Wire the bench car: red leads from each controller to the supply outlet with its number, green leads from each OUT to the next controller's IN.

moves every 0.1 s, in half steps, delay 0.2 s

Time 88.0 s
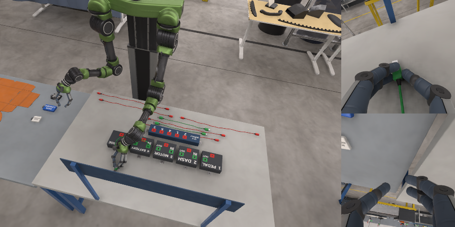C551 R334774480488581443598519506027t500477646i512521647m488521646e407764577 L440796381476560424418530549007t500514645i512495646m488485647e494750497

Lt500490496i500502499m500518493
Lt500495498i500498501m500515494
hold
L502498500t500494498
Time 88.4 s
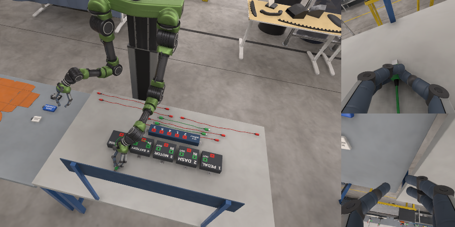C551 R334774480488581443598519506027t500477646i512521647m488521646e407764577 L441796381476560424418530549000t500509643i512502642m488484647e494750497

hold
hold
L502486500t500488495i500503499m500518493
L504468503500498500500t500487494i500504498
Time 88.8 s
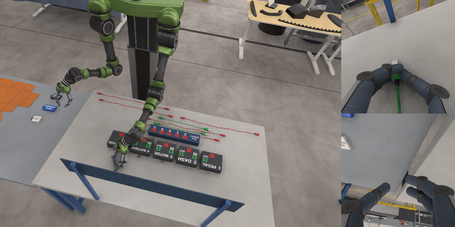C551 R334774480488581443598519506027t500477646i512521647m488521646e407764577 L441796381476560424418530549001t500511644i512501643m488484647e494750497

L511440504503494505500t500487494m500519492
L523418508509488508500i500504498m500520492
L538414513517480516500
L552422518522472521500
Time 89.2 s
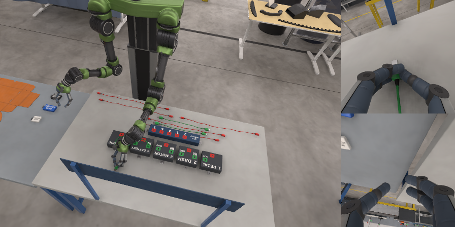C551 R334774480488581443598519506027t500477646i512521647m488521646e407764577 L441792381477561424418529549000t500510644i512502642m488484647e494750498

L561436520528468526500
L565446523530466526500
L567454523532466526500
L567458521534466527500
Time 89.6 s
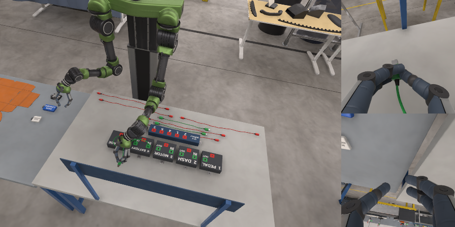C551 R334774480488581443598519506027t500477646i512521647m488521646e407764577 L448781383480566428410517540000t500510644i512502642m488484647e497751499

L567460521534466527500
L567464521534466525500
L567466521536466525500
L567470521536468525500
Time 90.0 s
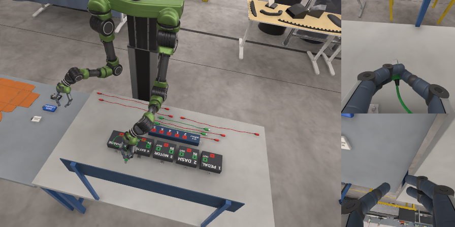C551 R334774480488581443598519506027t500477646i512521647m488521646e407764577 L458774386482575437403498525000t500510644i512502642m488484647e501752500

L568472519538468524500
L568476519538468524500
L566478519538470524500
L564480518538470524500
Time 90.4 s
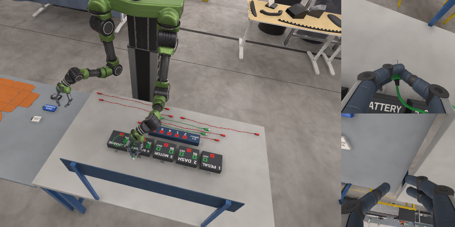C551 R334774480488581443598519506027t500477646i512521647m488521646e407764577 L468770390481584448402482506000t500510644i512502642m488484647e505752500

L563484520541470522500t500488495m500521491
L561488520541470520500
L561492522543472521500
L561494520543472521500
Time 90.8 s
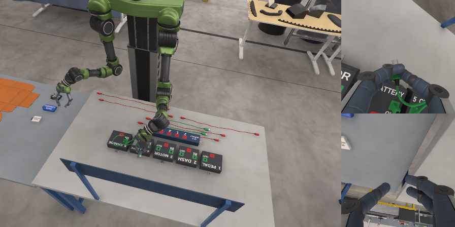C551 R334774480488581443598519506027t500477646i512521647m488521646e407764577 L476767392478590461405472488000t500510644i512502642m488484647e509751497

L559494522543474521500
L557496521543474521500
L557498523543474521500
L555498523543474521500
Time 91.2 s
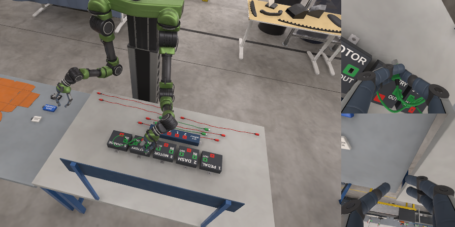C551 R334774480488581443598519506027t500477646i512521647m488521646e407764577 L487766396472594480413466464000t500510644i512502642m488484647e513749495

L553500522543474521500
L553502522543474521500
L550502524545476521500
L550502524545476521500
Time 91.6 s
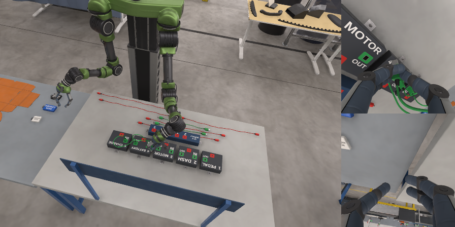C551 R334774480488581443598519506027t500477646i512521647m488521646e407764577 L495766400463593497423467445000t500510644i512502642m488484647e517747492

L548506526545476519500
L546516525543478519500
L539534522538480515500
L530552516528486514500
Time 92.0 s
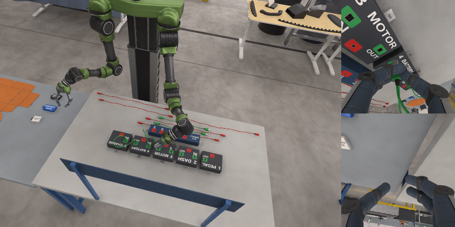C551 R334774480488581443598519506027t500477646i512521647m488521646e407764577 L502767403452587513435475429000t500510644i512502642m488484647e522745490

L518556512519490508500
L509548508t500489495m500521490
L503532505
hold
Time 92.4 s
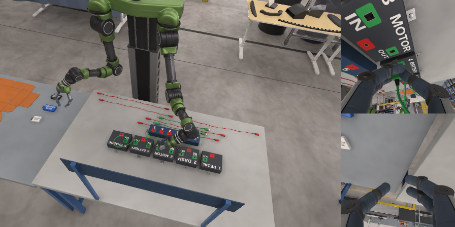C551 R334774480488581443598519506027t500477646i512521647m488521646e407764577 L507773406444579523443483420000t500510644i512502642m488484647e525744490

hold
hold
hold
hold
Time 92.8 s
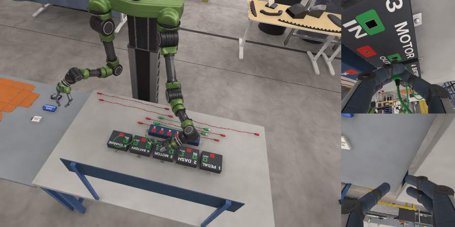C551 R334774480488581443598519506027t500477646i512521647m488521646e407764577 L508777406443579524444484419000t500511644i512503642m488485647e526745490

hold
hold
L497496504
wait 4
L493504507494504499500
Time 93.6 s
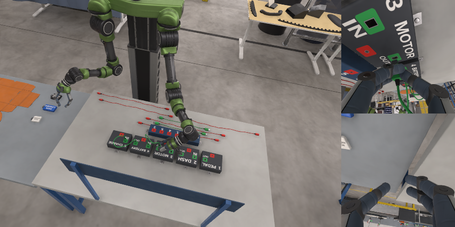C551 R334774480488581443598519506027t500477646i512521647m488521646e407764577 L507777407443579524444484419000t500511644i512503642m488485647e525745490

L488512510491508496500
L486516510
L491516506
L495514503
L497514504t500489496m500522489
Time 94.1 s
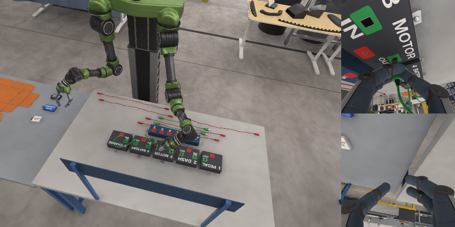C551 R334774480488581443598519506027t500477646i512521647m488521646e407764577 L506779407445581523441482421000t500511644i512503642m488485647e525746492

hold
hold
L499504504t500484493i500506497m500524488
Lt500480490i500508495m500526486
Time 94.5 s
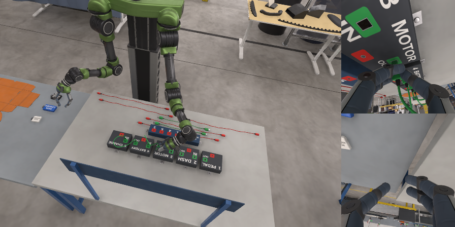C551 R334774480488581443598519506027t500477646i512521647m488521646e407764577 L506781407445581522441482421000t500511644i512503642m488486646e524746492

Lt500477488i500511494m500529485
Lt500474485i500512492m500532482
Lt500471483i500514491m500534480
L499506504500502500500t500470482i500514490m500535479
L499510504
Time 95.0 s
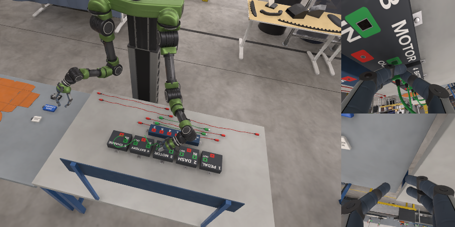C551 R334774480488581443598519506027t500477646i512521647m488521646e407764577 L506781407445581522441482421000t500510644i512505641m488486646e524746492

L499512504
L497516504
L497516504
L497518504
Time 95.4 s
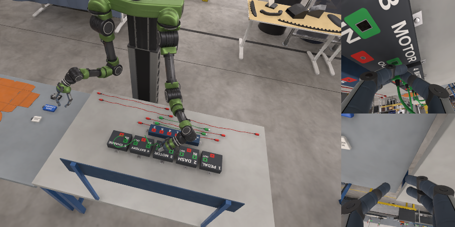C551 R334774480488581443598519506027t500477646i512521647m488521646e407764577 L506782407446581523440482422000t500510644i512506640m488485646e524746492

L497518504
L497518504
hold
hold
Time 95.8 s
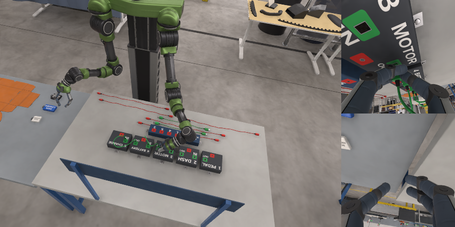C551 R334774481488581443598519506027t500477646i512521647m488521646e407764577 L506782407445581523440482422000t500510643i512506640m488485646e524746491

hold
hold
hold
L497512506
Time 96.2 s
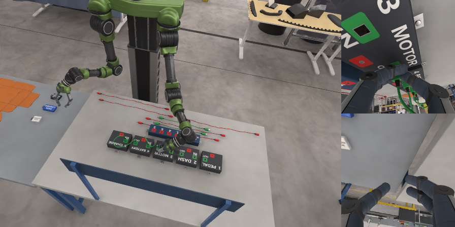C551 R334774480488581443598519506027t500477646i512521647m488521646e407764577 L506783407445581523440482422000t500510643i512506640m488485646e524746491

L497514506
L497506504
L500496502
L500494502t500472483m500536478
L500494502
hold
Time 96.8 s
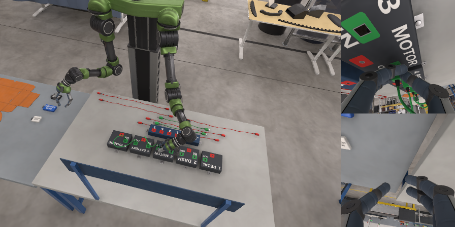C551 R334774480488581443598519506027t500477646i512521647m488521646e407764577 L506783407445581523440482422000t500510643i512507640m488485646e524746491

hold
Lt500476487i500510494m500533481
Lt500478489i500508495m500532482
Lt500475486i500511493m500534480
Lt500471483i500513491m500536478
Lt500477488i500510493m500529485
Lt500492497i500503498m500511496
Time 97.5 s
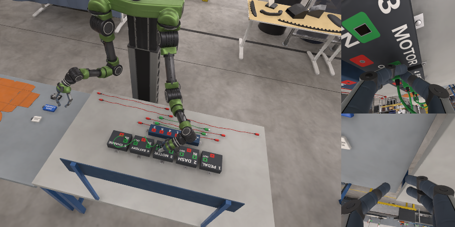C551 R334774480488581443598519506027t500477646i512521647m488521646e407764577 L506783407446581523440482422000t500510644i512506640m488485646e524746492

L500496500t500501500i500499500m500499500
L506488499t500502500i500498500m500498500
L515476497498500500500t500503500i500497500m500498500
L532454492494500497500t500504500i500496500m500497499
L549438491489498492500t500508501i500481504m500493499
L562438496481498482500i500479505m500494500
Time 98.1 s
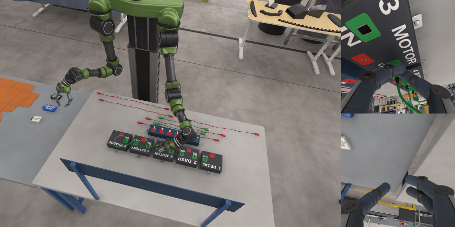C551 R334774480488581443598519506027t500477646i512521647m488521646e407764577 L507781407446581523440482422003t500513644i512504640m488481647e525746491

L566450507473496472500t500506501i500481505m500498500
L564468518468496465500m500502501
L562482526467494461500i500494501m500503500
L559490532467494459500i500497501
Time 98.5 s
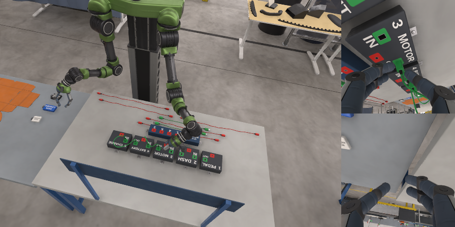C551 R334774480488581443598519506027t500477646i512521647m488521646e407764577 L515774406451586516440480423022t500520645i512485645m488476646e527745492

L560494536467494459500t500501500
L561494540468492457500
L565496545470492455500
L568496550472490454500
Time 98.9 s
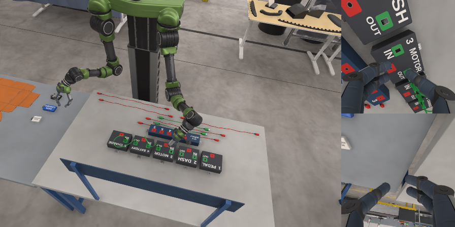C551 R334774480488581443598519506027t500477646i512521647m488521646e407764577 L526772410473596496438479425025t500522645i512479647m488479647e526751500

L569496554474490454500
L572498559477490453500
L575500563479490451500
L580502570481488450500
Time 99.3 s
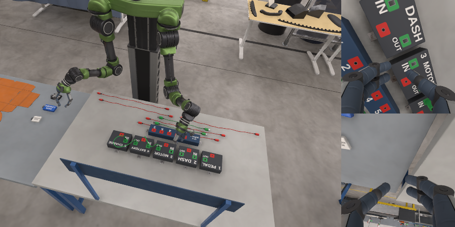C551 R334774480488581443598519506027t500477646i512521647m488521646e407764577 L537771416497598480437483424026t500522645i512479647m488479646e523757512

L581504575484488448500
L585508578488488449500
L588510582490488447500
L592512583494488448500
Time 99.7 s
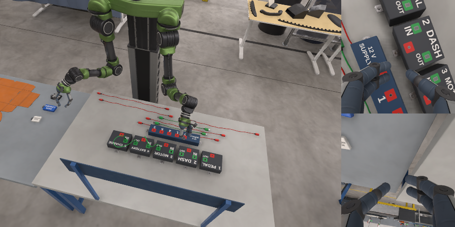C551 R334774480488581443598519506027t500477646i512521647m488521646e407764577 L548772425520594472438490422026t500522645i512479647m488479646e519762525

L594512585496488446500
L595514586500488447500
L597514586502488445500
L602514585506488446500
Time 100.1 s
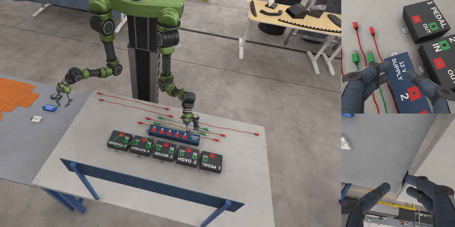C551 R334774480488581443598519506027t500477646i512521647m488521646e407764577 L564774439549582470442505418026t500522645i512479647m488479646e513764538

L600516583506490446500
L593522575507490452500
L577532564508492461500
L552534545505494473500
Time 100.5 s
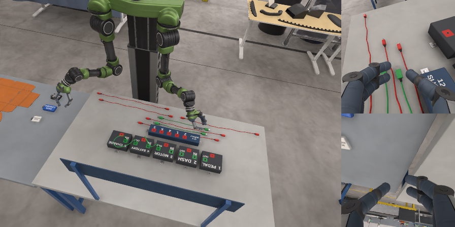C551 R334774480488581443598519506027t500477646i512521647m488521646e407764577 L580776451571566475451522416026t500522645i512479647m488479646e508765549

L530532526
L514522513502498492500
L505512505
hold
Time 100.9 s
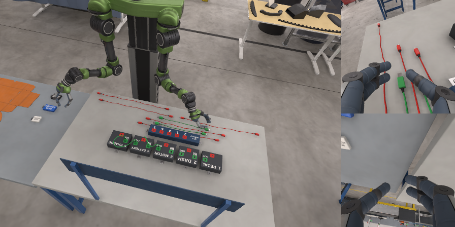C551 R334774480488581443598519506027t500477646i512521647m488521646e407764577 L588780458581555479457531415026t500522645i512479647m488479646e504764554

hold
hold
L501518504501500504500
L501538504501500506500
L501556504502502511500
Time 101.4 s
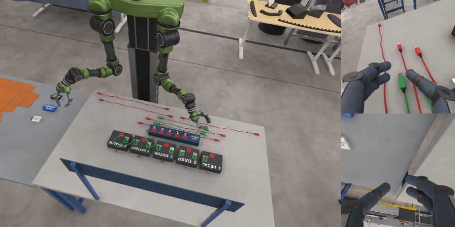C551 R334774480488581443598519506027t500477646i512521647m488521646e407764577 L589781458581555480458531415026t500522645i512479647m488479646e504764554

L501564504502502511500
L501560504
L501552504501500506500t500496500i500505500m500504500
L499538504m500505500
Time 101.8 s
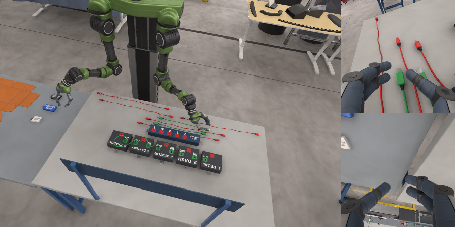C551 R334774480488581443598519506027t500477646i512521647m488521646e407764577 L589788459579558480456531416026t500522645i512479647m488479646e504764554

L499524504t500496500i500506500
L500512502t500495500i500506500m500505500
Lt500496500i500506500m500505500
Lt500496500i500506500m500505500
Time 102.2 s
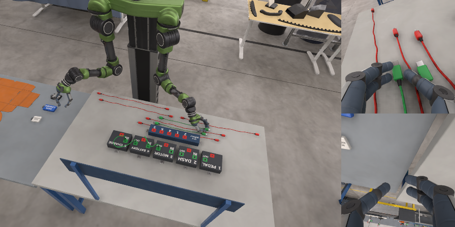C551 R334774480488581443598519506027t500477646i512521647m488521646e407764577 L589795459577560480455530416019t500519645i512483647m488482647e503764555

Lt500501501i500506500m500501500
Lt500501500i500506499m500500499
Lt500499500i500501499m500502499
Lt500490496i500507497m500510497
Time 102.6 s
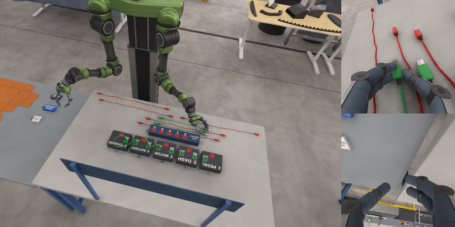C551 R334774480488581443598519506027t500477646i512521647m488521646e407764577 L589796459577560480455530416010t500515645i512490647m488485647e503764555

Lt500480490i500513493m500518493
Lt500478489i500515492m500520492
Lt500479488i500513493m500523489
Lt500483491i500508496m500524489
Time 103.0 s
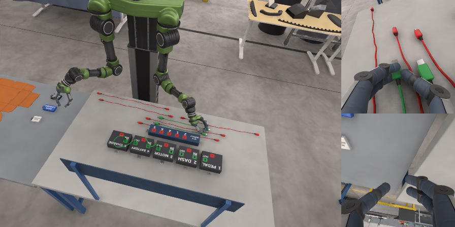C551 R334774480488581443598519506027t500477646i512521647m488521646e407764577 L589796459577560480455530416005t500513645i512495645m488485647e503764555

Lt500486493i500505498m500523490
L502498502t500492497i500500501m500518492
L502486502t500490496i500501499m500520491
L500468500498500500500i500502499
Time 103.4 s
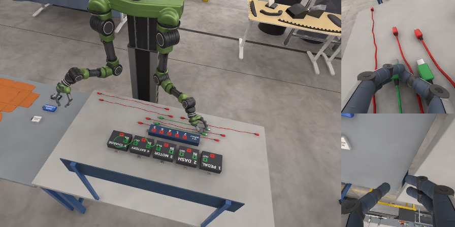C551 R334774480488581443598519506027t500477646i512521647m488521646e407764577 L589796459577560480455530416000t500509643i512503641m488484647e503764555

L499430494494502497500t500488495i500503498
L496392487491504492500
L490366476488508488500
L486356467483510484500
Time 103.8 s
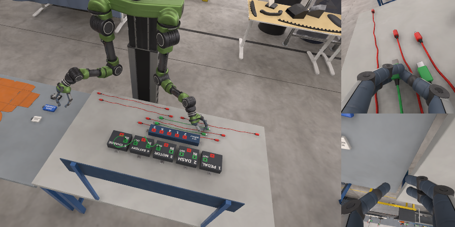C551 R334774480488581443598519506027t500477646i512521647m488521646e407764577 L589792459577560480455529416000t500510643i512502642m488484647e504764554

L483356460481512482500
L482360458477512481500
L480364457477512481500
L478366455477512481500
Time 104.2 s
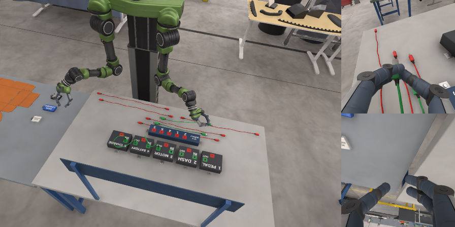C551 R334774480488581443598519506027t500477646i512521647m488521646e407764577 L587772454580553472453526416000t500510643i512502642m488484647e505764553

L476366455477512481500
L476366457475512481500
L474366456475512481500
L473368458475512481500
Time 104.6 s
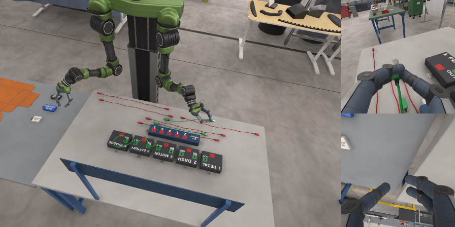C551 R334774480488581443598519506027t500477646i512521647m488521646e407764577 L584751446583541461450521416000t500510643i512502642m488484647e508765549

L472366456475512481500t500489496m500521491
L470368457475512483500
L468368457475512483500
L465368459475512483500
